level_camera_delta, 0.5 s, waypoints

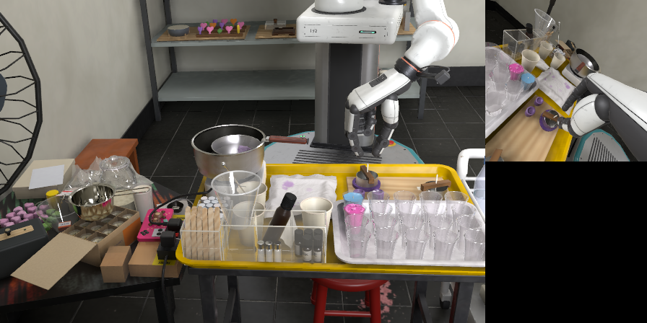R 271 552 1148, -2 100 -1, -100 -2 -1, 6, tips 21 46 177, 22 86 178, 9 61 103, -14 58 90, -31 57 80. Base. Camera 661, -2 44 90, 100 5 0

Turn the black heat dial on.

R345483625447501527501t500501500i500500500m500501503r500500504l501499504 B500500500
